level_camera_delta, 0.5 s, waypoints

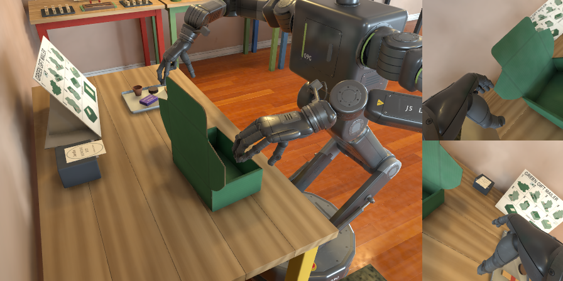R -124 509 1091, 7 99 -8, -89 3 -45, 96, tips 15 -12 123, 24 104 125, 6 106 126, -10 41 67, -22 39 63. L 96 452 565, -40 92 -3, 91 40 9, 73, tips 15 -3 124, 21 -91 126, 4 -91 125, -13 -91 122, -27 -92 108. Base. Camera 1463, 0 59 81, 100 1 0

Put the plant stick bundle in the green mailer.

R489510531501502501484t500515502i500490501m500490500r500500498l500500497 L500500500500500500499t500500500i500500500m500500500r500500500l500499500 B500500500
